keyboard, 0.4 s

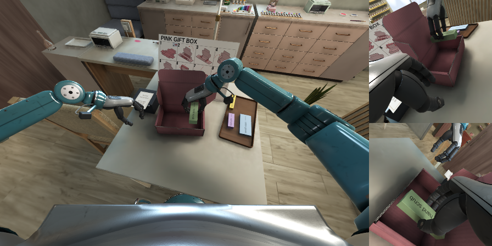R 42 426 355, 1 100 0, -100 1 10, 31, tips 15 23 124, 21 69 125, 4 69 125. L -208 428 308, 26 95 -18, -75 8 -65, 36, tips 15 -21 124, 21 -72 126, 4 -73 125. Base. Head 0 56. Camera 1322, 0 83 56, 100 0 0

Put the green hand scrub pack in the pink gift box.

R> a4 q1 x15
